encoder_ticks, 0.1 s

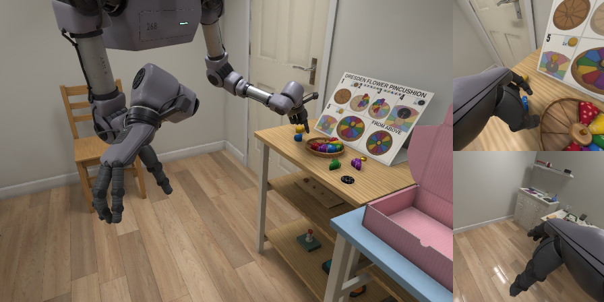R joints -11 -8 130 -50 -93 81, 339 -371 254, 34 -11 -93, -6 -99 10, 96, tips 15 -12 123, 26 105 124, 5 106 125, -16 106 122, -40 102 103. L joints -17 27 97 -12 -84 138, 315 544 69, 37 13 -92, 51 -85 9, 28, tips 15 -17 124, 23 -76 126, 5 -43 73, -11 -40 66, -27 -38 59. Torso joints 741. Base. Camera 706 -634 566, -51 73 -45, 83 56 -1
1924,1958,3525,1475,985,2971,96,15,-12,123,26,105,124,5,106,125,-16,106,122,-40,102,103,1852,2351,3149,1909,1092,3622,28,15,-17,124,23,-76,126,5,-43,73,-11,-40,66,-27,-38,59,741,0,0,2048

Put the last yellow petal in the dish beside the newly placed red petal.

1924,1956,3525,1473,986,2971,96,15,-12,123,26,105,124,5,106,125,-16,106,122,-40,102,103,1759,2453,3154,1988,1174,3672,28,15,-17,124,23,-76,126,5,-43,73,-11,-40,66,-27,-38,59,741,0,0,2048
